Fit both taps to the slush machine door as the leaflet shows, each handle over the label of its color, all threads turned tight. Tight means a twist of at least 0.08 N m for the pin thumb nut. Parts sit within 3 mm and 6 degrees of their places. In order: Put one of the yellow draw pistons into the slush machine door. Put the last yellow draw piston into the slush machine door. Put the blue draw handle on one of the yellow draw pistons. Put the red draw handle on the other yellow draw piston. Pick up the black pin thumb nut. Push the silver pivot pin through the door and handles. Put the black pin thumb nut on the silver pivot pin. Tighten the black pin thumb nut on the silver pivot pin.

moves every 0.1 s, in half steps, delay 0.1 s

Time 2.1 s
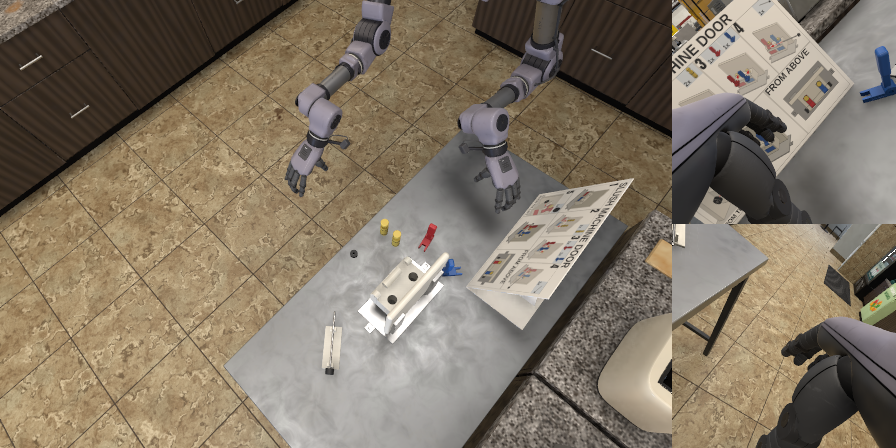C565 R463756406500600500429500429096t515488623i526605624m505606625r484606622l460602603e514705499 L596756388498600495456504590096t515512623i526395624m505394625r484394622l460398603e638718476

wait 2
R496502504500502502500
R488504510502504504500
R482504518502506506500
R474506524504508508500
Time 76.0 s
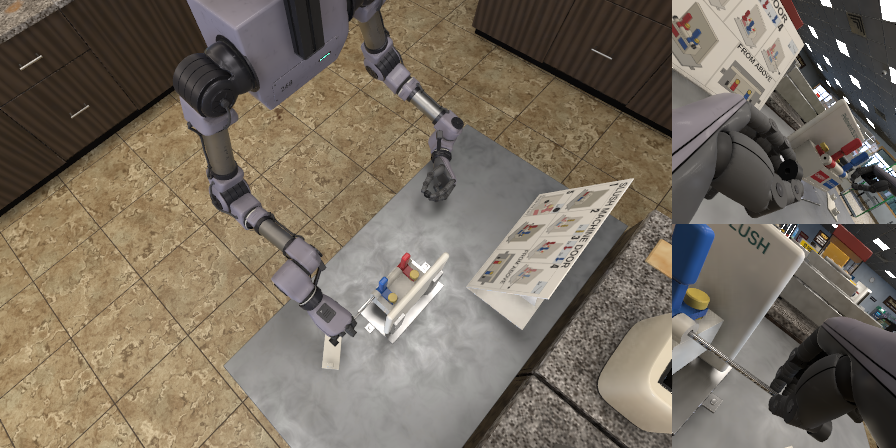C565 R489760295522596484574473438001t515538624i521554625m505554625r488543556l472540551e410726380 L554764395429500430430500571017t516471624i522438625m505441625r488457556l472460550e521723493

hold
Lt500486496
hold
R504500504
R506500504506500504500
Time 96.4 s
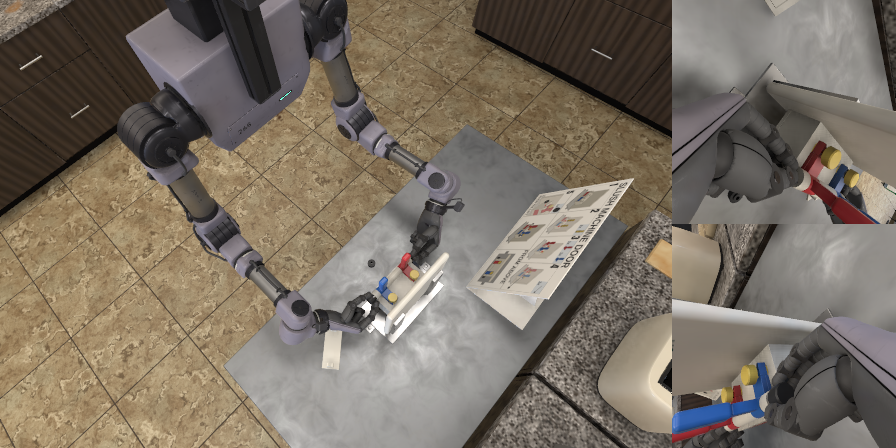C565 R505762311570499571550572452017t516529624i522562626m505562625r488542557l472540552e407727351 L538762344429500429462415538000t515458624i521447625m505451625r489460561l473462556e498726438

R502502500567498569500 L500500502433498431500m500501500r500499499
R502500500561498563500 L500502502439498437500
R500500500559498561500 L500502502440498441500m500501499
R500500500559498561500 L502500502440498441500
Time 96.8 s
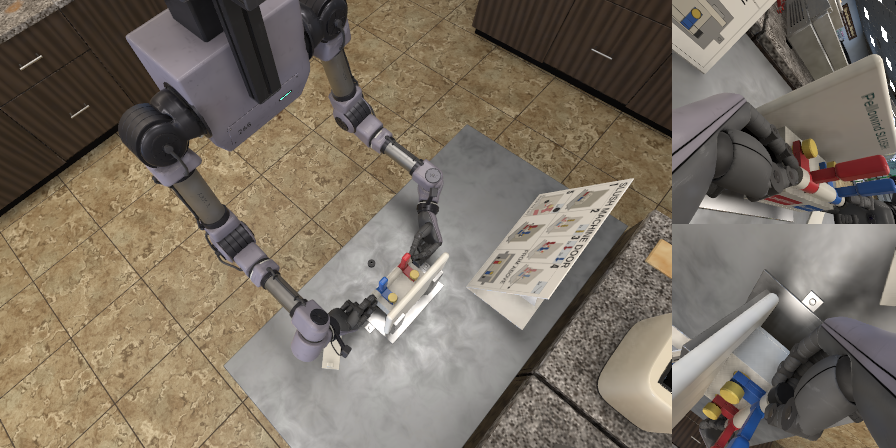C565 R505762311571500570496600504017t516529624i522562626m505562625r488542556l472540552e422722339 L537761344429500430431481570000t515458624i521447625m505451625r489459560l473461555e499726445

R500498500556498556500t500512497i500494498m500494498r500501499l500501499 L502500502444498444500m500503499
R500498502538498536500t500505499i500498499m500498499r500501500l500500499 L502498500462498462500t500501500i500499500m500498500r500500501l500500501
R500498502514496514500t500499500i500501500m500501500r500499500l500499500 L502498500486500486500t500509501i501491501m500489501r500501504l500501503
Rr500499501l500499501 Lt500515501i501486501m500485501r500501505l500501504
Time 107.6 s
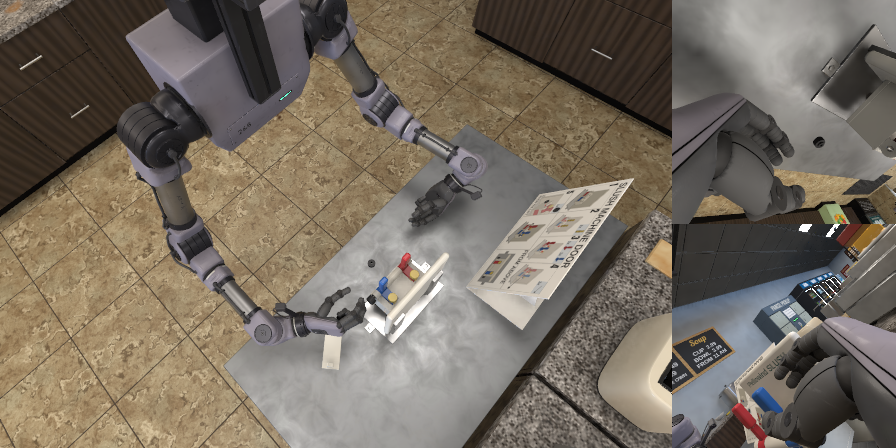C565 R493742309570500571569473433034t515522624i523571625m505571625r489540566l473538559e388724344 L541764374411497455498401511030t515476625i522431625m505431625r489460566l473463560e517720444

L494502500454530464500
L494500500456530464500
L494500502458530464500
L492500502456532462500
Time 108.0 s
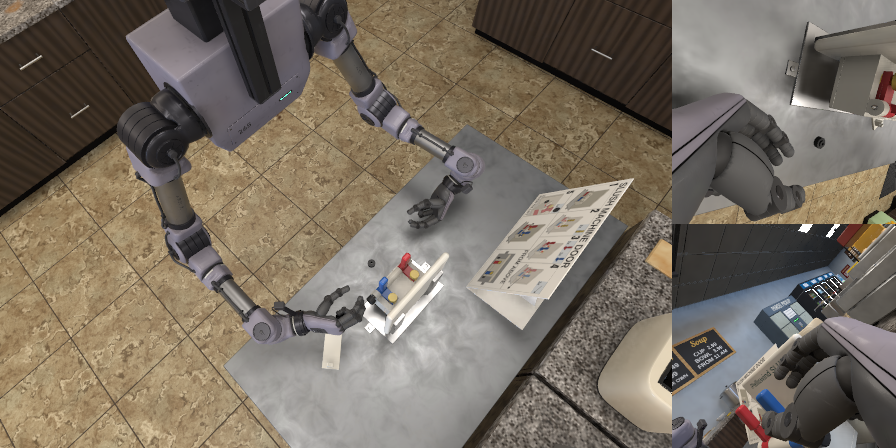C565 R493741310570500571569472433034t515522624i523571625m505571625r489540566l473538559e388724344 L540765375404511476479414546030t515476625i522431625m505431625r489460566l473463560e515721445

L492500502458532462500
L492500502460532462500
L492500502460532460500
L490500502460532458500
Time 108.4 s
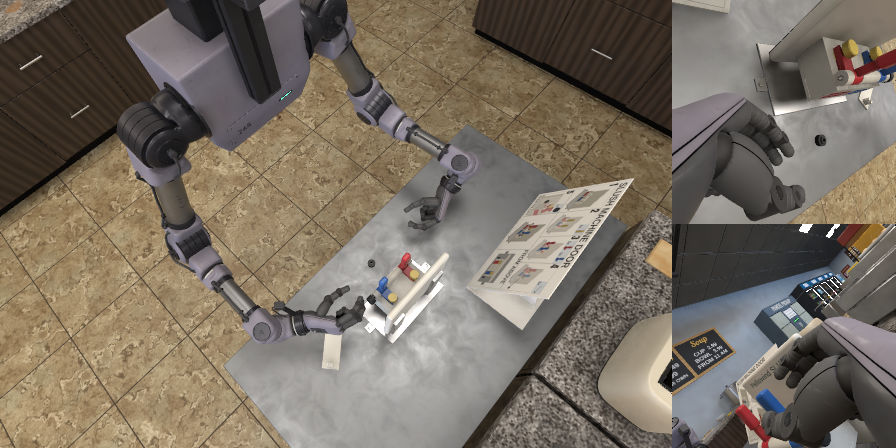C565 R493741310570500571569472433034t515522624i523571625m505571625r489540566l473538559e388724344 L538766376406534492472441575030t515476625i522431625m505431625r489460566l473463560e512722447

L490500504462530460500
L490500504462532460500
L490500504464532458500
L490500504466532458500
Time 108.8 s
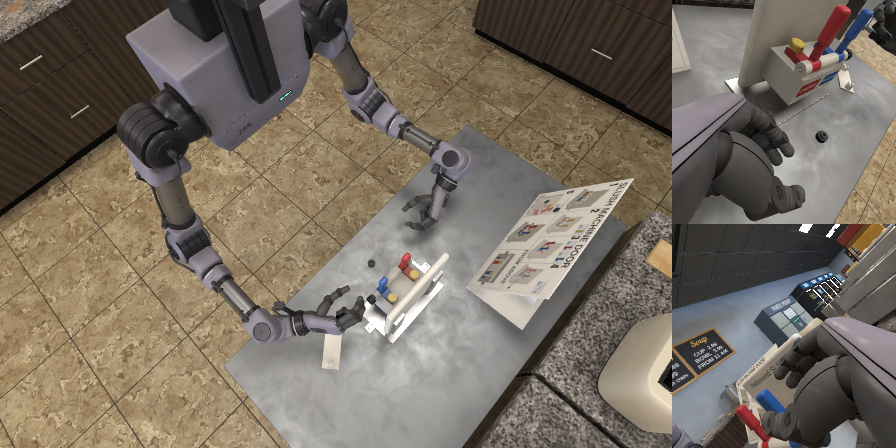C565 R493741310570500571569472433034t515522624i523571625m505571625r489540566l473538559e388724344 L537767377421561500480475595030t515476625i522431625m505431625r489460566l473463560e508723451

L488500506466532458500
L486500506466534456500
L486502508468534454500
L486502508468532454500
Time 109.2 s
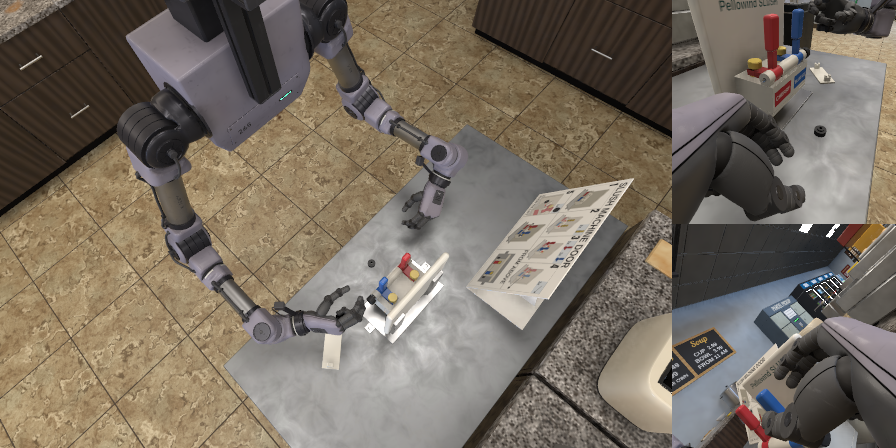C565 R493741310570500571569472433034t515522624i523571625m505571625r489540566l473538559e388724344 L535768378445584497501504600030t515476625i522431625m505431625r489460566l473463560e502725455

L488504508470532454500
L486504508470532452500
L486504508472532452500
L484506510472532452500
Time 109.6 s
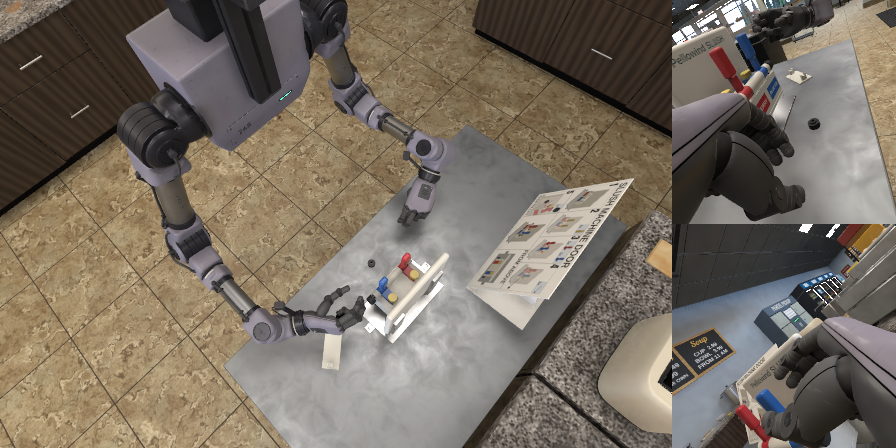C565 R493741310570500571569472433034t515522624i523571625m505571625r489540566l473538559e388724344 L534769379476596486530521593030t515476625i522431625m505431625r489460566l473463560e495725461

L486508510474530454500
L486508510476530454500
L488508508480526460500
L490508508484520466500
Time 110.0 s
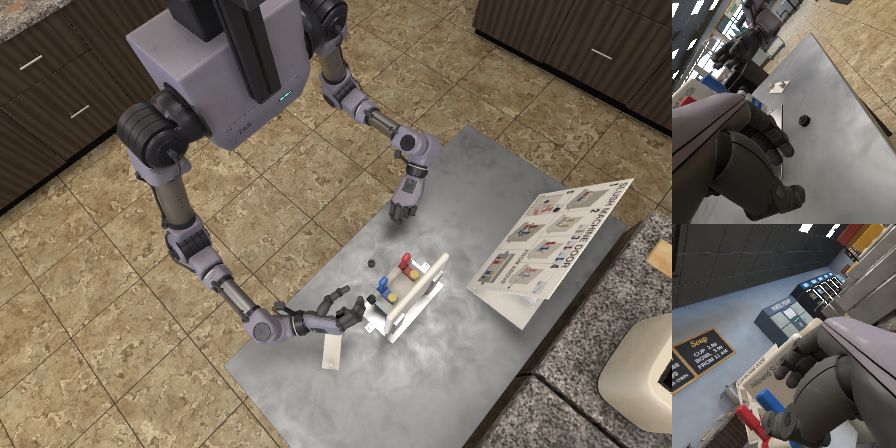C565 R493741310570500571569472433034t515522624i523571625m505571625r489540566l473538559e388724344 L531771381506595469558522578030t515476625i522431625m505431625r489460566l473463560e486724467

L492506508486516470500
L492504506490514476500
L492504504494510484500
L496502502494506490500
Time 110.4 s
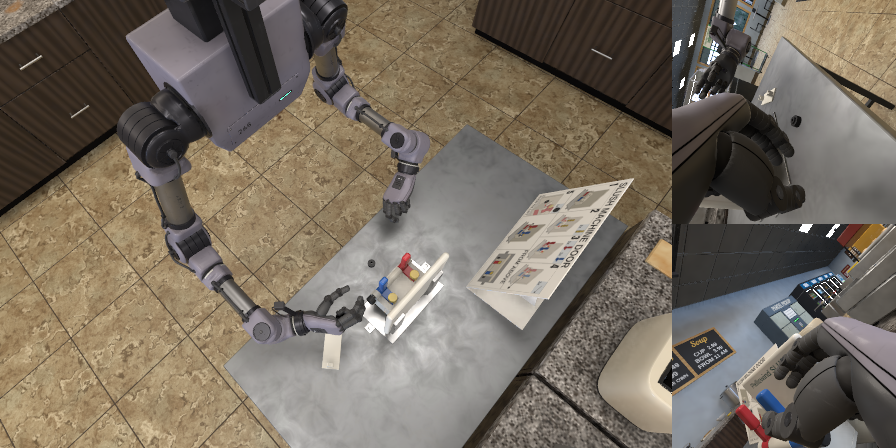C565 R493741310570500571569472433034t515522624i523571625m505571625r489540566l473538559e388724344 L530772382522588457573514567030t515476625i522431625m505431625r489460566l473463560e480723471

L498502502496504494500
hold
hold
hold
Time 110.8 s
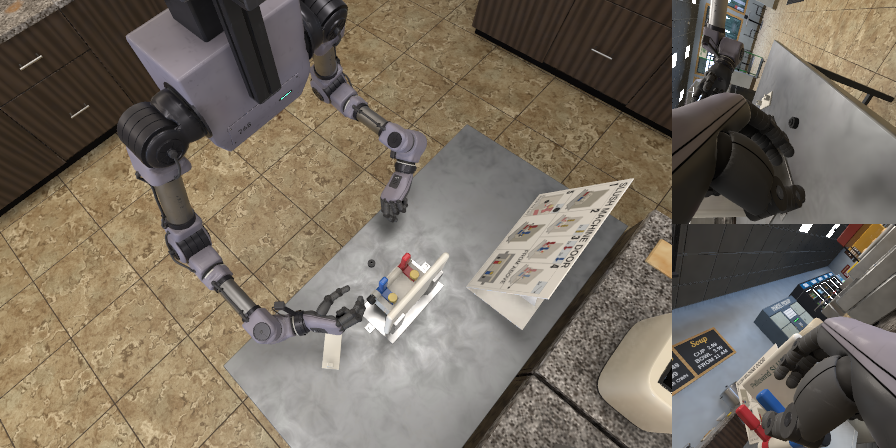C565 R493741310570500571568472433034t515522624i523571625m505571625r489540566l473538559e388724344 L530772382526585454575512565030t515476625i522431625m505431625r489460566l473463560e479723472

B501492500
B503478500
B505462500
B506451499
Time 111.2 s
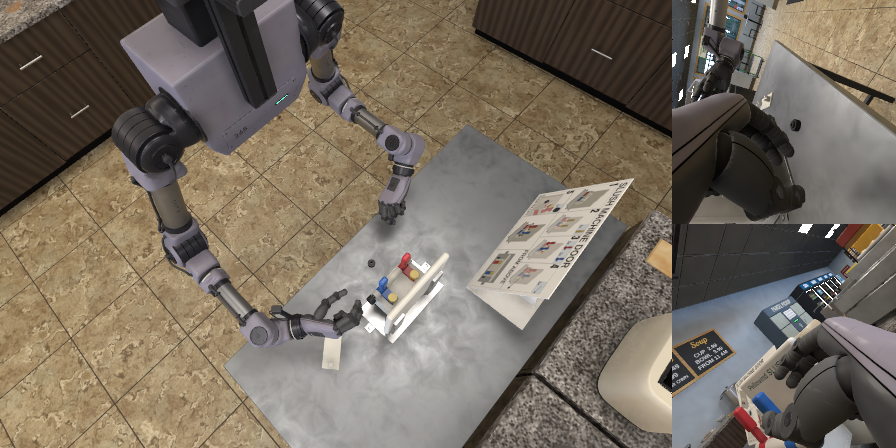C565 R490741305570499571568472432034t515522624i523571625m505571625r489540566l473538559e385724341 L526772378526585454575512565030t515476625i522431625m505431625r489460566l473463560e477723469

B507445499
B507446499
B507451500
B505463500
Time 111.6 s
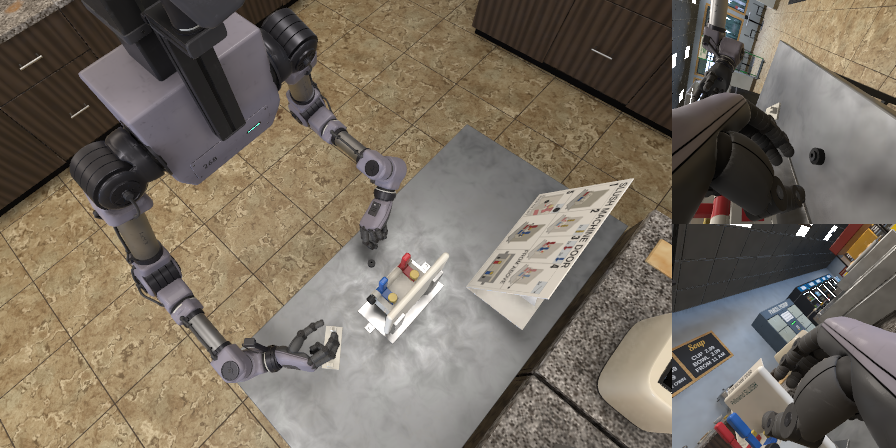C565 R475741285570500571568472432034t515522624i523571625m505571625r489540566l473538559e371724323 L511772358525585454576512564030t515476625i522431625m505431625r489460566l473463560e463723450

B503477500
hold
hold
hold
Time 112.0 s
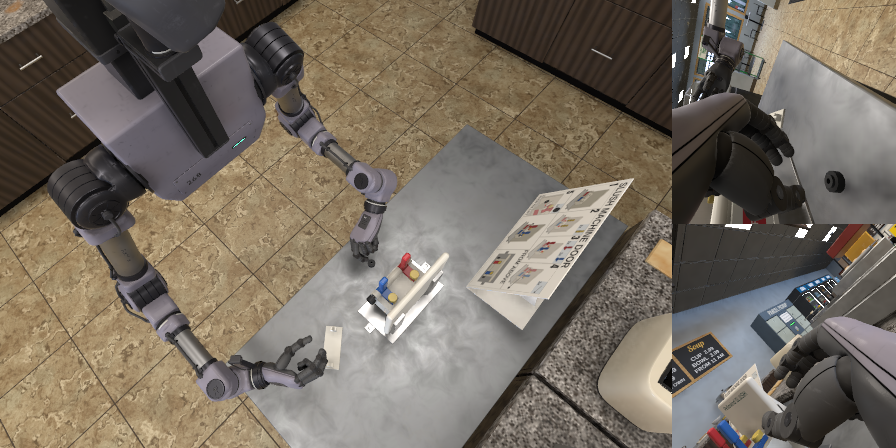C565 R469741279570500571568472432034t515522624i523571625m505571625r489540566l473538559e364724313 L506772351525585454575512564030t515476625i522431625m505431625r489460566l473463560e456723441

hold
hold
hold
hold
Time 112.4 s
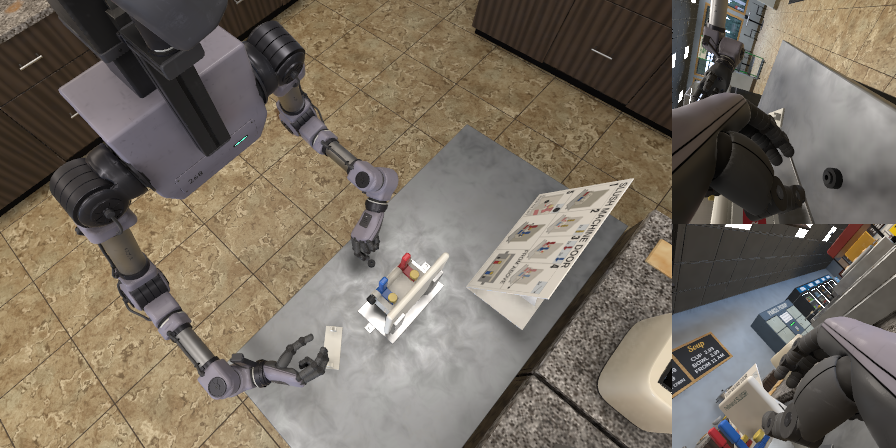C565 R470741279570500571568472432034t515522624i523571625m505571625r489540566l473538559e365724314 L507772352525585454576512564030t515476625i522431625m505431625r489460566l473463560e456723442

L502500498504494504500
L504500494510486510500t500501500i500499500m500499500
L506500490516478516500t500504500i500496500m500496500
L508500488522470522500
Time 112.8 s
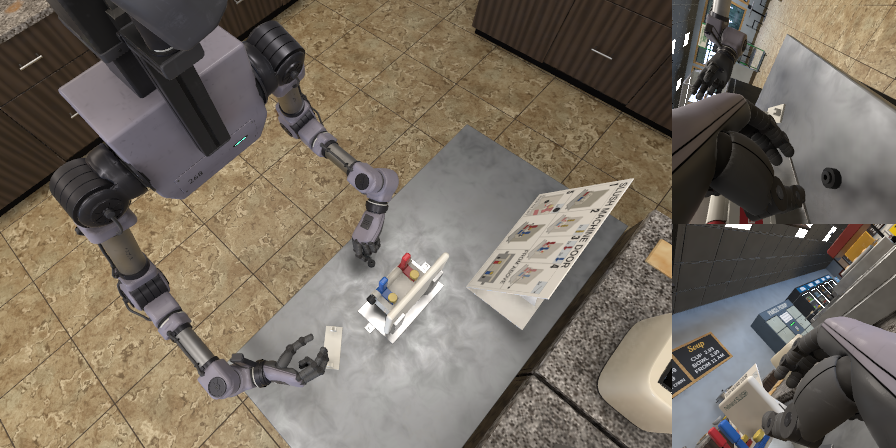C565 R470741279570500571568472432034t515522624i523571625m505571625r489540566l473538559e364724314 L507772351524589460570513570031t515476625i523430625m505430625r489460566l473463560e456724440

L510500488526464526500
L510500488528460528500
L510500488526462526500
L508500490524466522500
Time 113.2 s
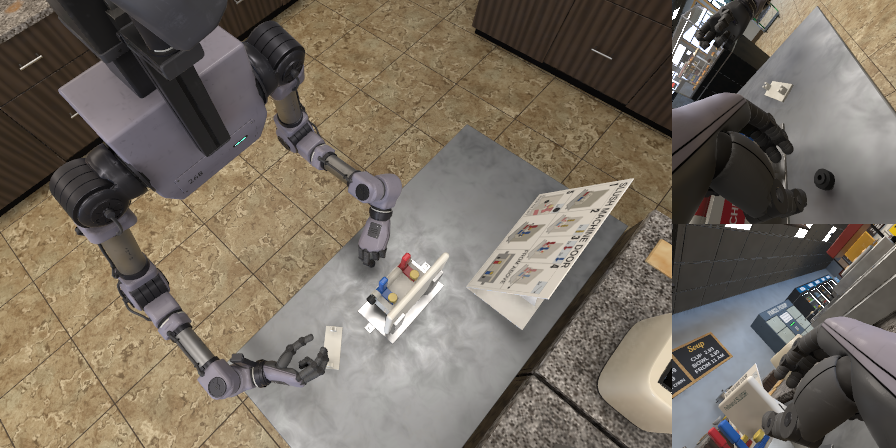C565 R470741279570500571568472432034t515522624i523571625m505571625r489540566l473538559e364724314 L509773350513598484545509589038t515480625i523427625m505427625r489460566l473463560e454726429

L506502494520474518500
L504506494516480514500
L502510496510486508500
L500514498506492504500
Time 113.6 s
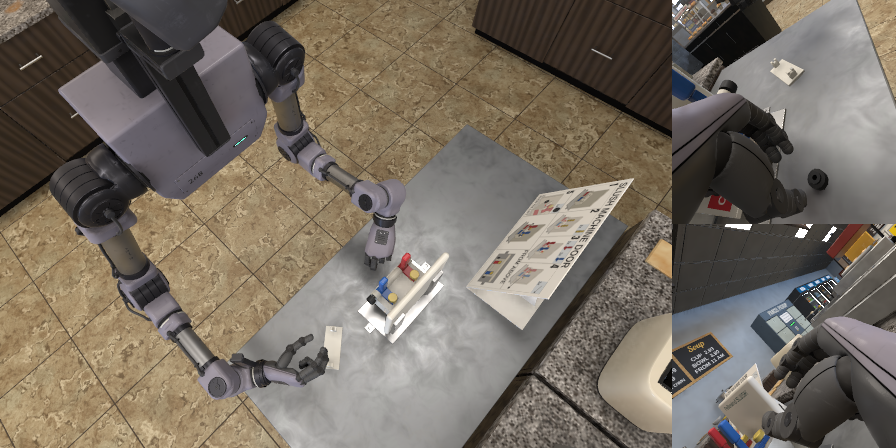C565 R470741279570500571568472432034t515522624i523571625m505571625r489540566l473538559e364724314 L510774348501600498528501596038t515480625i523427625m505427625r489460566l473463560e455728420

L500512502
L502504500500500500500
L500500500
hold
